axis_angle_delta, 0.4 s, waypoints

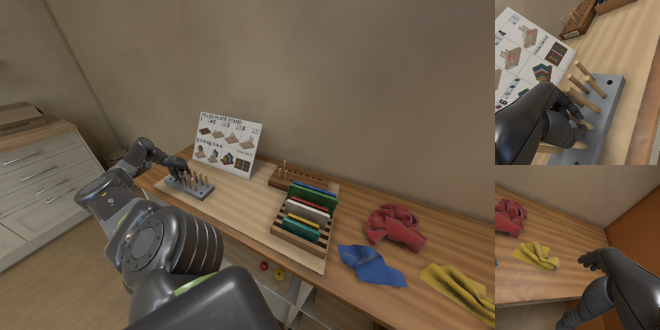R 501 -189 313, 0 0 -100, 100 0 0, 96, tips 15 -12 123, 21 106 124, 4 106 125, -13 107 122, -28 104 102. L 72 767 84, 6 -1 -100, -98 17 -6, 1, tips 15 -34 124, 16 -57 125, 6 -43 74, -10 -40 66, -21 -39 59. Base. Head 60 36. Camera 43 78 612, 40 70 -59, 86 -51 -2

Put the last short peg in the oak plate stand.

right position: 0.0 0.0 0.0; rotation: 0.43 0.90 0.07 0.1
left position: 0.1 0.0 2.6; gripper: 0.0; thumb: 0.1 -1.5 -0.5; index: 0.2 1.3 -0.5; middle: 0.0 0.0 -0.5; ring: 0.0 0.0 -0.4; little: 0.1 -0.1 -0.4
base: 0.0 0.0 0.0
